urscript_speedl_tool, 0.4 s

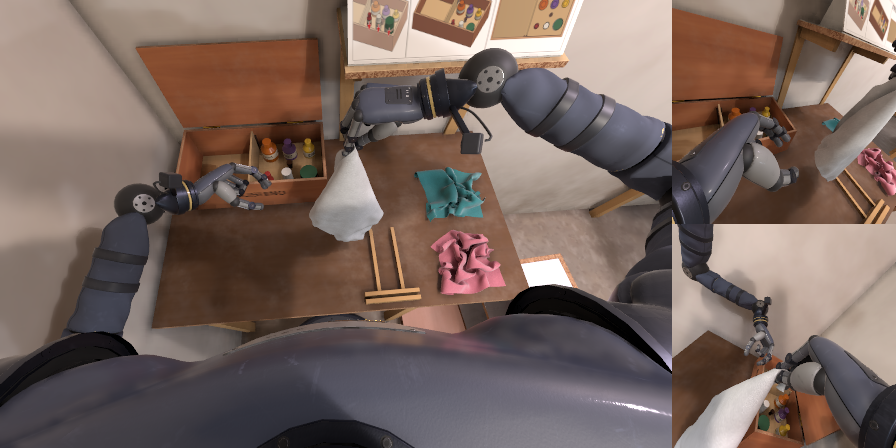R 27 394 330, -44 90 2, -90 -44 4, 0, tips 18 47 125, 26 53 126, 5 40 119, -10 42 56, -22 41 51. L -168 535 313, 78 62 -9, -12 0 -99, 41, tips 15 -19 124, 24 -75 126, 6 -75 125, -10 -40 66, -21 -39 59. Base. Head -6 66. Camera 781, 0 91 41, 100 0 0

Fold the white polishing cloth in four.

speedl(in_tool([0.000, 0.000, 0.000, 0.00, 0.00, 0.00]), a=5) # right
rq_move(255) # right
set_thumb([0.000, 0.000, 0.000]) # right
set_index([0.000, 0.000, 0.000]) # right
set_middle([0.000, 0.000, 0.000]) # right
set_ring([0.000, 0.000, 0.000]) # right
set_little([0.000, 0.000, 0.000]) # right
speedl(in_tool([0.000, 0.000, 0.000, 0.00, 0.00, 0.00]), a=5) # left
rq_move(147) # left
set_thumb([0.000, 0.000, 0.000]) # left
set_index([0.000, 0.000, 0.000]) # left
set_middle([0.000, 0.000, 0.000]) # left
set_ring([0.000, 0.000, 0.000]) # left
set_little([0.000, 0.000, 0.000]) # left
set_base([0.000, 0.000, 0.000])
set_head([0.00, 0.00])
